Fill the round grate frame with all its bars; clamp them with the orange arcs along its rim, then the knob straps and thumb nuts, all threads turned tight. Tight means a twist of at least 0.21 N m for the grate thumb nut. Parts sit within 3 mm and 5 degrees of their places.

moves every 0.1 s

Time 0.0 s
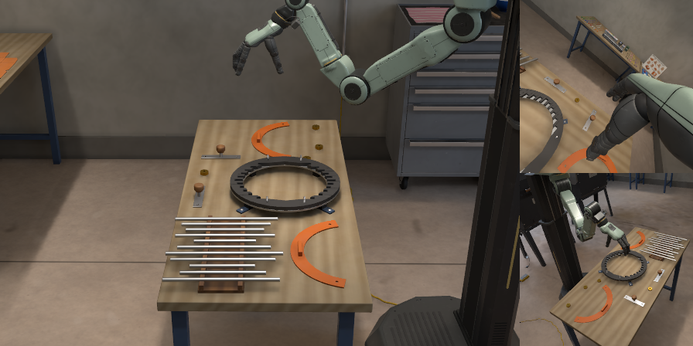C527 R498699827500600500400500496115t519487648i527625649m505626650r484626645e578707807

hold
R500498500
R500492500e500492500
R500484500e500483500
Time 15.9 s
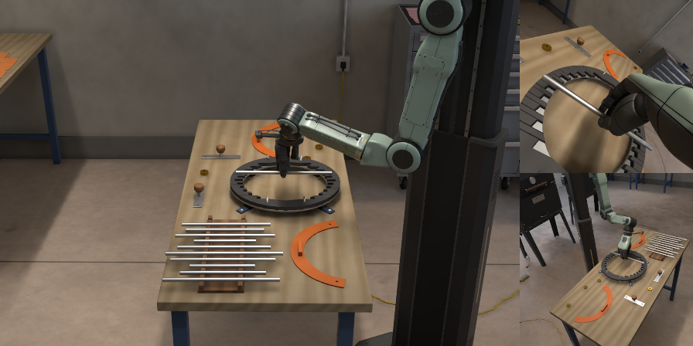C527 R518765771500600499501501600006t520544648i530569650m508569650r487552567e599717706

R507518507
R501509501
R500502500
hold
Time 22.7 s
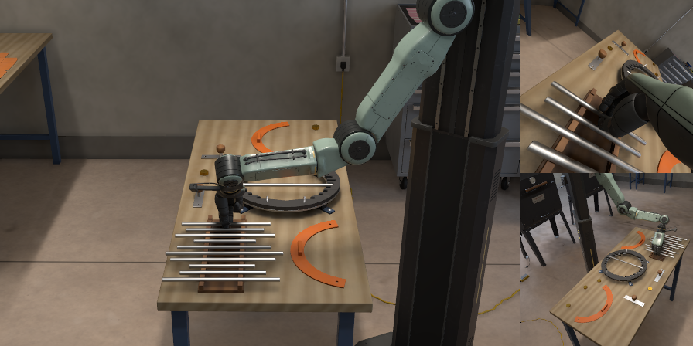C527 R473777715500600500502500600013t520541648i531574650m508574650r487548579e561704694

Rt500502501i500496501m500494500
R500501499
Rt500503501i500495500m500500499
Rt500501500i499497499m500498499
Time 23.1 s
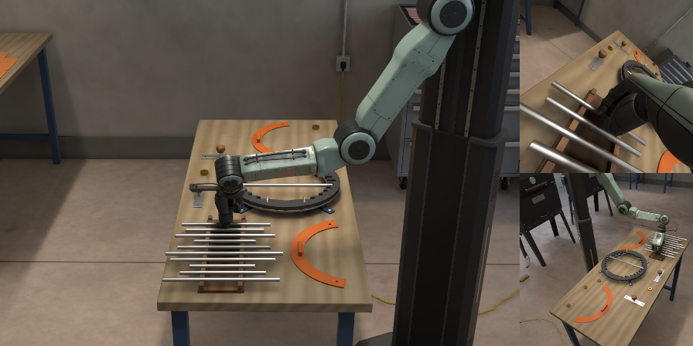C527 R473777714500600500501500600009t520542649i531570651m508570651r487548579e561704694

Rt501509497i499494498m499493497r500500499
Rt502518493i498490496m499489496r500500496
Rt503526490i497487495m499486494
Rt503525490m499487494r500500496
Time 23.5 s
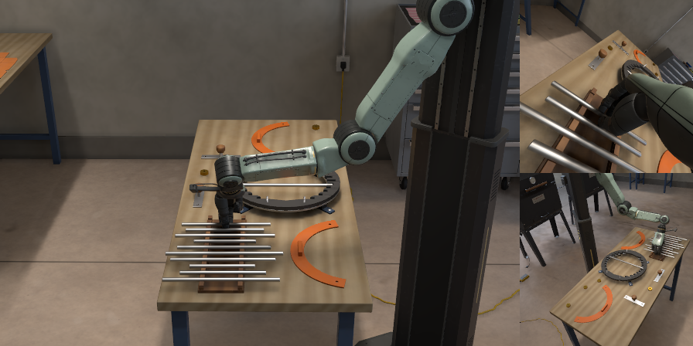C527 R473778714500600500501500600006t520544649i531569650m508569650r487548576e561704694

Rr500500497
Rr500500497
Rr500501497
R500498500
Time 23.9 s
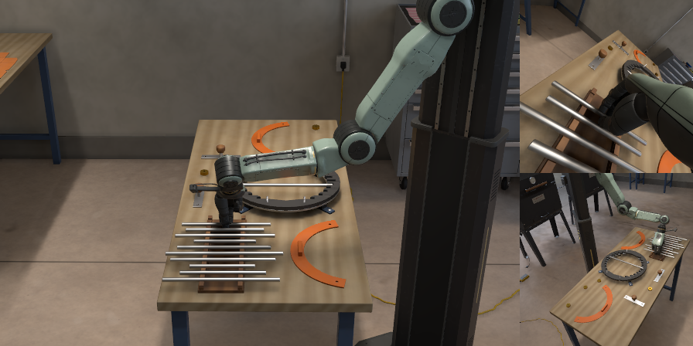C527 R473778714500600500501500600006t519544648i530569650m508569650r487549572e561704694

R500491500r500501497
R501481501
R504469507r500501497
R508460515
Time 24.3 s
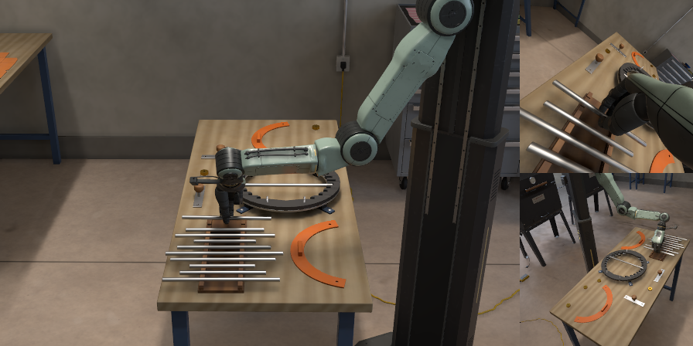C527 R474772715500600500501500600006t519544648i530569650m508569650r487550569e563705694

R514462526
R520472536t503524490r500502499
R524483543
R525491546
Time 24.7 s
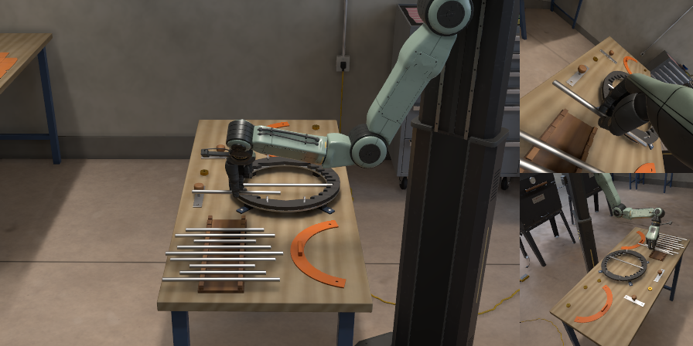C527 R482757730500600499501501600006t519544648i530569650m508569650r487552567e572710700

R525496547
R525498547
R526500547
R526500546501501500500
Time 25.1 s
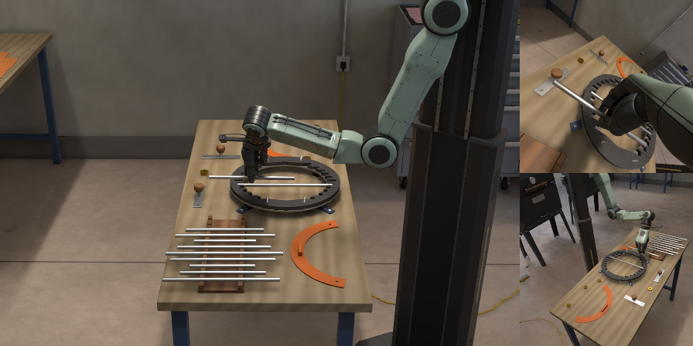C527 R494757751500600499501501600006t519544648i530569650m508569650r487552567e581713705

R526500546
R526499546
R526499547
R526500547
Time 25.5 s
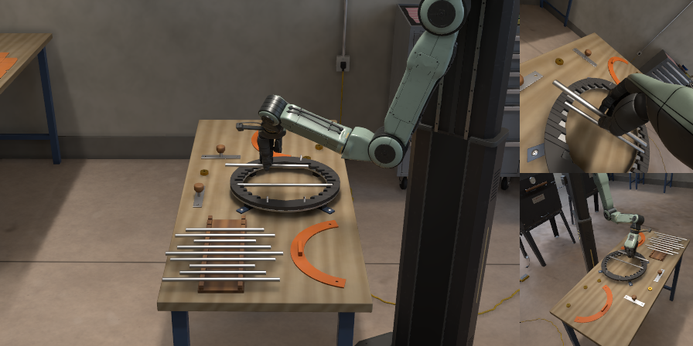C527 R504757769500600499502501600006t519544648i530569650m508569650r487552567e588715710

R525503546
R524507545
R522515541501501500500
R519522534t502524491m500488495
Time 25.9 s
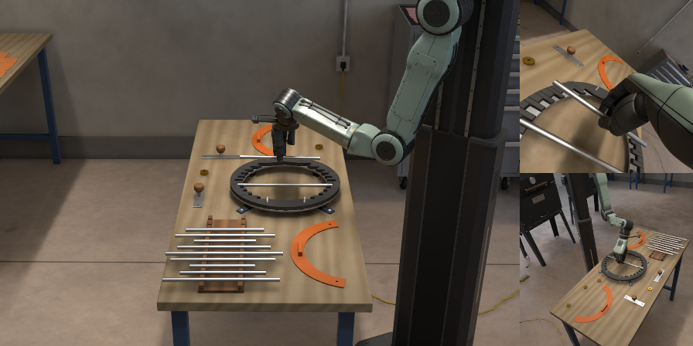C527 R516760791500600499503501600006t519544648i530569650m508569650r487552567e591715714

R512523520
R505519508
R501511501
hold
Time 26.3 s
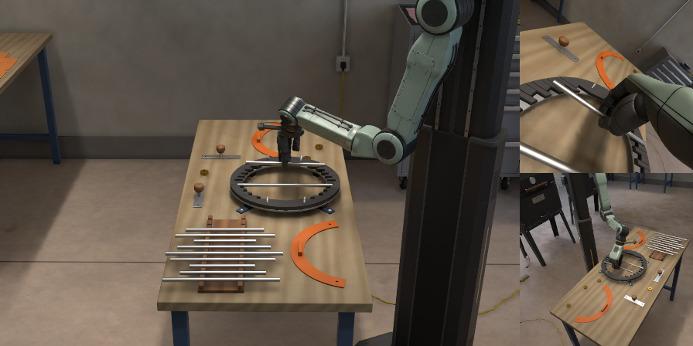C527 R520769797500600499503501600006t519544648i530569650m509569650r487552567e592715715

hold
hold
hold
R499504499500498500500
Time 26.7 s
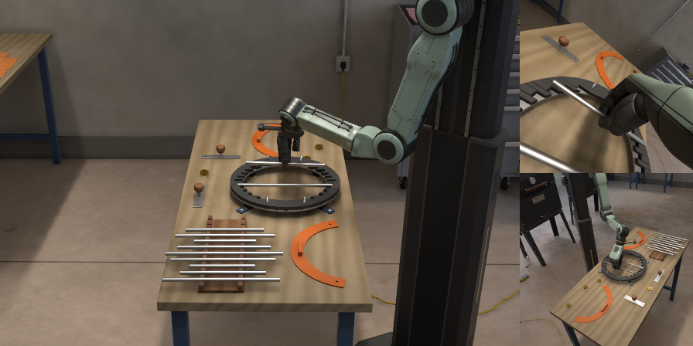C527 R519769797500600500503500600006t519544648i530569650m509569650r487552567e592715715

R498509498500497500500
R499510498
R499509499
R500508500
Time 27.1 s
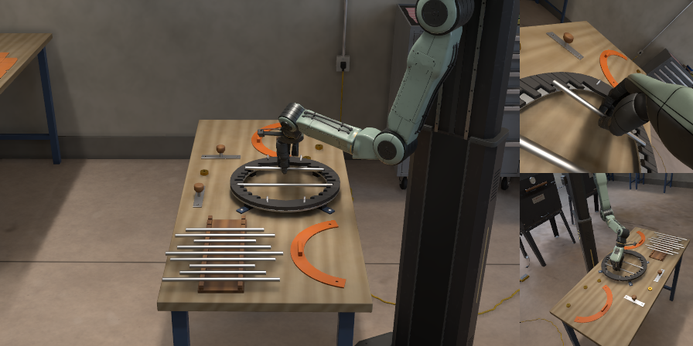C527 R519773796500600500500500600006t519544648i530569650m509569650r487552567e593715715

R500508500
R500505500
hold
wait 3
R500500500t501513496i500494498m499494497
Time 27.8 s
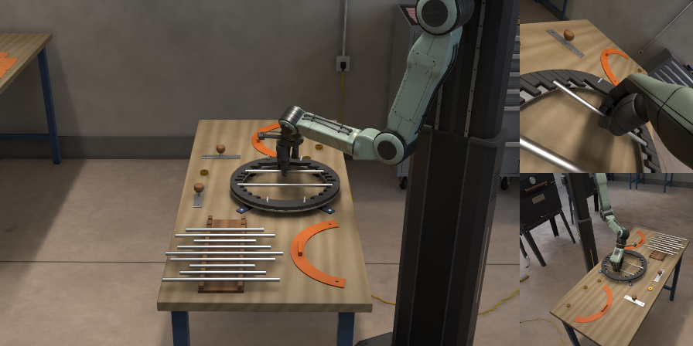C527 R519775796500600500500500600006t519544648i530569650m509569650r487552567e593715715

Rt500499500i500499500m500499500
Ri500501500m500501500
hold
Rt500500499i499501500m500501500
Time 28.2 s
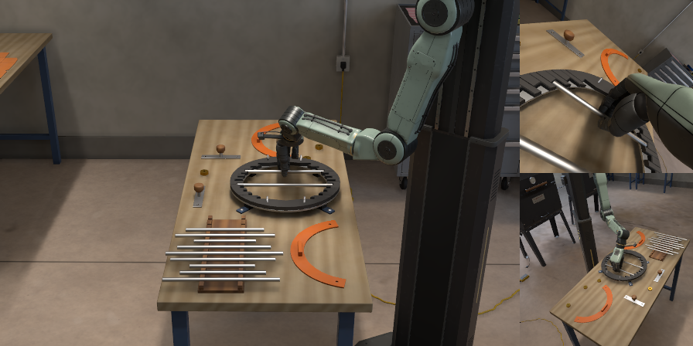C527 R519775796500600500500500600010t519541649i530570650m509570651r487552567e593715715

Ri500501500m500501500
Rt500498500i500503500m500503500
Rt500498500
hold
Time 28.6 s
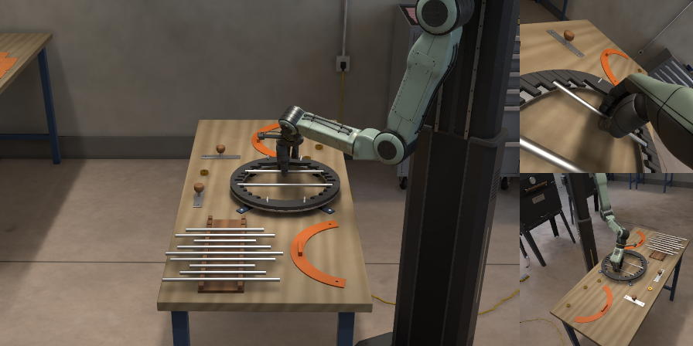C527 R519775796500600500500500600014t519540648i530573650m509573651r487552567e593715715

Rm500501500r500498503
Rr500497507
Rr500497508
R500495499r500498507
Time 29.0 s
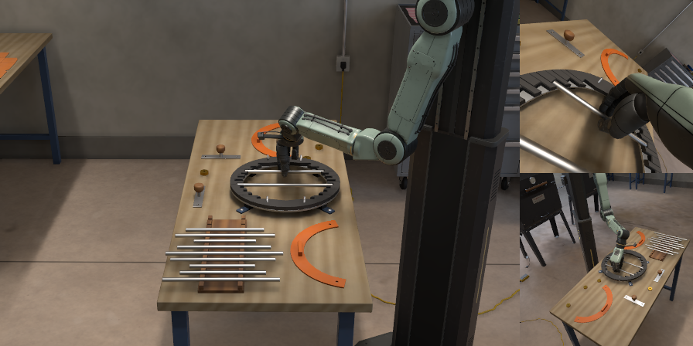C527 R519775796500600500500500600015t519539648i530574650m509574651r487549574e593715715

R500486499t500500501r500499505
R498475495r500500504
R494464487m499500499
R487464476
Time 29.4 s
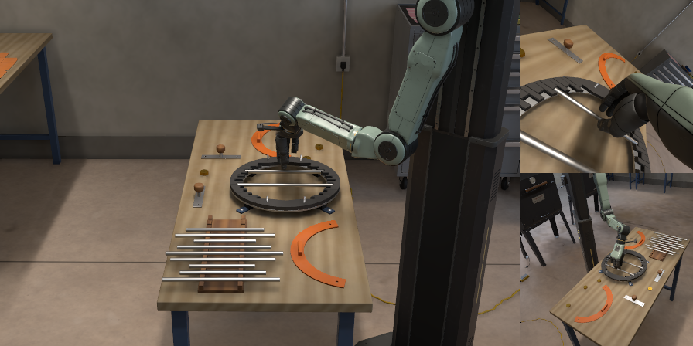C527 R518765793499600500500500600016t519539649i530574650m509574650r487548579e593715714

R481472464i501499500
R477482455
R475491451
R475497450
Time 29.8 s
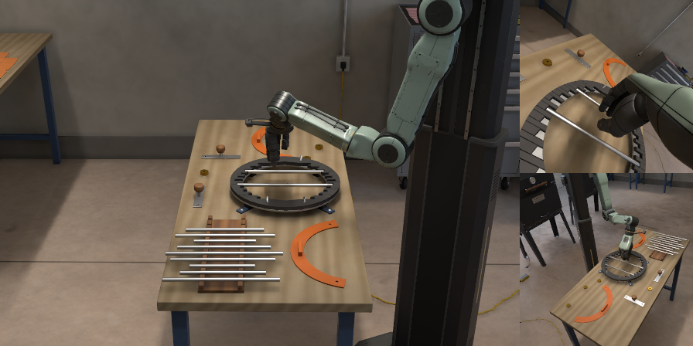C527 R508756775500600501500499600015t519539649i531573650m508574650r487548580e590715710

R475499450
R475500450
R475500450
R474500450
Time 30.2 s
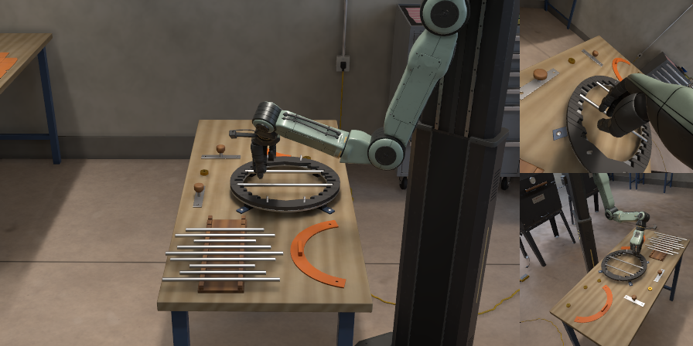C527 R499756756500600501501499600015t519539649i531573650m508574650r487548580e584714706

R475501450
R474500450
R475500450
R475501451
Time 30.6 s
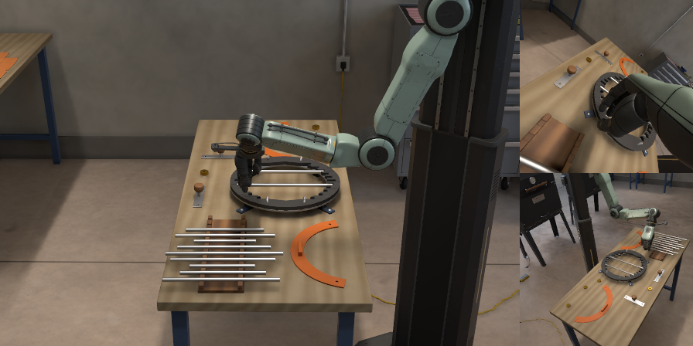C527 R486756732500600501501499600015t519539649i531573650m508574650r487548580e575711700

R475503451
R476508453
R478515457
R484520467
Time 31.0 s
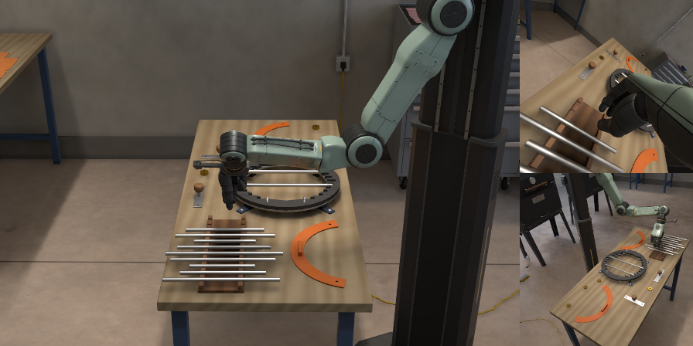C527 R476759714500600501501499600015t519539649i531573650m508574650r487548580e564706693

R491520482499501500500
R497515494
R500506499
hold
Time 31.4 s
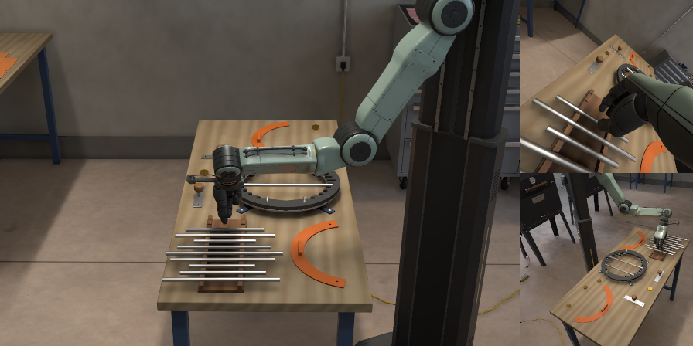C527 R473766706500600500502500600015t519539649i531573650m508574650r487548580e561704690

hold
hold
hold
R500507501
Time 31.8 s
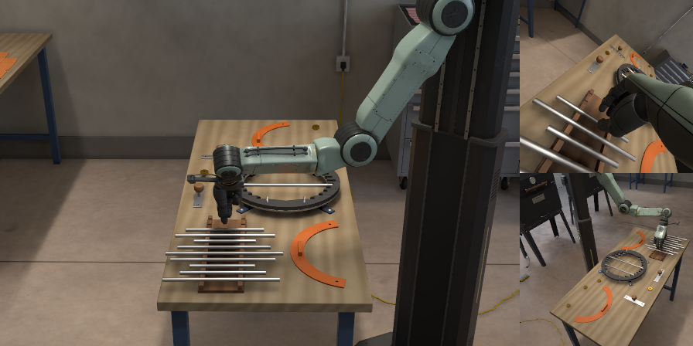C527 R473766706500600500501500600015t519539649i531573650m508574650r487548580e561704691

R500514502
R500519502
R500522501
R500519500
